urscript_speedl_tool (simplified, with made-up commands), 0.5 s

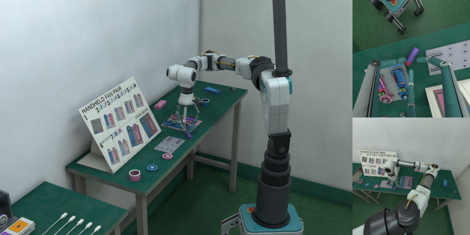R 51 1058 2018, 0 100 0, -95 0 -31, 36, tips 0 -24 200, 21 13 200, -21 12 200. Base. Camera 1097, 0 44 90, 100 0 0

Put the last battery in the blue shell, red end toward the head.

speedl(in_tool([-0.003, -0.001, 0.043, 0.00, 0.00, 0.00]), a=5)
rq_move(202)
set_thumb([0.000, 0.000, 0.000])
set_index([0.000, 0.000, 0.000])
set_middle([0.000, 0.000, 0.000])
set_base([0.000, 0.000, 0.000])
